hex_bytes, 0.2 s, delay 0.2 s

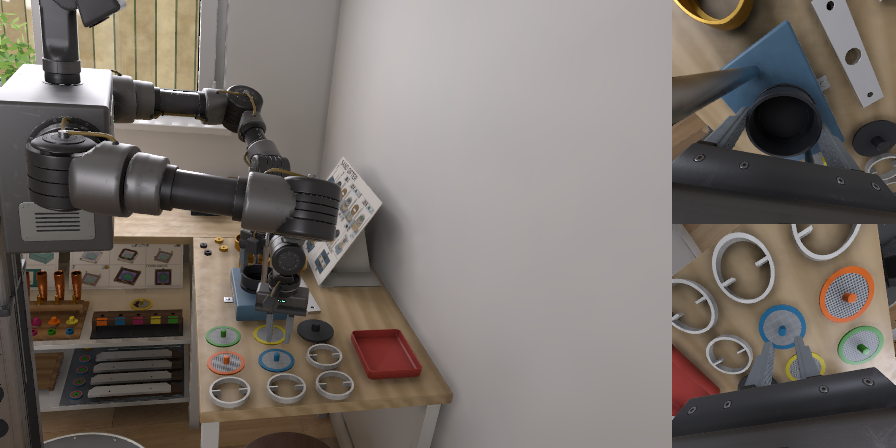R -37 732 1049, 0 100 0, -100 0 1, 29. L -112 719 1296, 0 100 0, 86 0 -50, 91. Base. Camera 1556, 5 39 92, 99 -13 0

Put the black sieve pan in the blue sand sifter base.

800800800800800800BCC801801806800800800438800800800
